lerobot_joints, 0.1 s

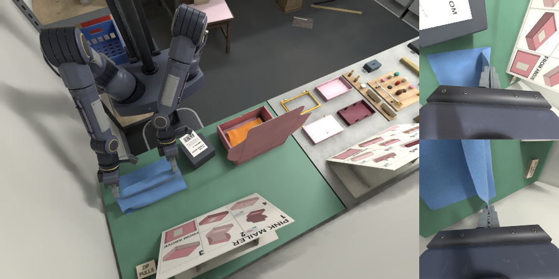R joints -24 43 -43 116 36 -10 -130, 521 -325 923, 52 -29 -80, 84 1 54, 2. L joints -32 55 4 100 90 -27 18, 521 -80 926, 54 -16 -82, 83 0 55, 2. Torso joints 562. Base. Camera 855 -50 1754, -42 17 -89, 42 91 -3
{"right_j1.pos": -23.8, "right_j2.pos": 42.6, "right_j3.pos": -42.7, "right_j4.pos": 115.6, "right_j5.pos": 36.5, "right_j6.pos": -9.6, "right_j7.pos": -130.4, "right_grip.pos": 2, "left_j1.pos": -31.5, "left_j2.pos": 54.7, "left_j3.pos": 3.7, "left_j4.pos": 100.2, "left_j5.pos": 89.8, "left_j6.pos": -27.3, "left_j7.pos": 18.1, "left_grip.pos": 2, "t1.pos": 562.3, "forward.pos": 0.0, "left.pos": 0.0, "turn_left.pos": 0.0}

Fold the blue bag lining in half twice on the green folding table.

{"right_j1.pos": -11.8, "right_j2.pos": 40.8, "right_j3.pos": -29.3, "right_j4.pos": 124.0, "right_j5.pos": 27.0, "right_j6.pos": -27.8, "right_j7.pos": -124.6, "right_grip.pos": 2, "left_j1.pos": -36.2, "left_j2.pos": 57.8, "left_j3.pos": 2.0, "left_j4.pos": 107.0, "left_j5.pos": 70.3, "left_j6.pos": -33.1, "left_j7.pos": 42.9, "left_grip.pos": 0, "t1.pos": 563.1, "forward.pos": 0.1, "left.pos": 0.0, "turn_left.pos": 0.0}
